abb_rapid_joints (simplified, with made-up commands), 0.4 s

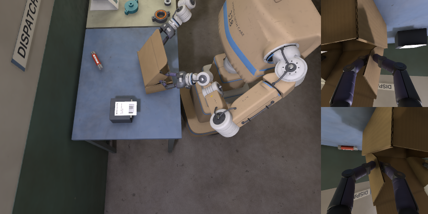R joints 56 52 -108 123 34 -46 -33, 451 -172 114, 82 36 -45, -40 91 1, 0, tips 0 -4 143, 0 8 147. L joints 62 25 -118 114 48 -63 -36, 451 51 115, 82 -36 -45, 40 92 0, 0, tips 0 3 144, 0 -9 147. Torso joints 541. Base. Camera 539 528 1101, -5 -32 -95, -97 22 -3
T_ROB_R: MoveAbsJ [55.8,51.5,-107.6,122.6,33.7,-45.8,-33.3], v10, fine, tool0;
T_ROB_R: g_MoveTo 0.0;
T_ROB_R: Set_thumb [0.0,-4.1,143.4];
T_ROB_R: Set_index [0.0,8.2,147.3];
T_ROB_L: MoveAbsJ [62.5,24.6,-118.0,113.7,48.1,-63.4,-35.6], v10, fine, tool0;
T_ROB_L: g_MoveTo 0.0;
T_ROB_L: Set_thumb [0.0,3.1,143.8];
T_ROB_L: Set_index [0.0,-9.4,147.4];
Set_torso [540.7];
Set_base [0.0,0.0,0.0];

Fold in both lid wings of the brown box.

T_ROB_R: MoveAbsJ [55.7,51.4,-107.7,122.9,33.5,-46.0,-33.4], v10, fine, tool0;
T_ROB_R: Set_thumb [0.0,-7.7,143.7];
T_ROB_R: Set_index [0.0,11.6,147.5];
T_ROB_L: MoveAbsJ [62.4,24.6,-117.6,113.7,46.7,-63.4,-34.9], v10, fine, tool0;
T_ROB_L: Set_thumb [0.0,-14.9,133.8];
T_ROB_L: Set_index [0.0,28.6,120.4];
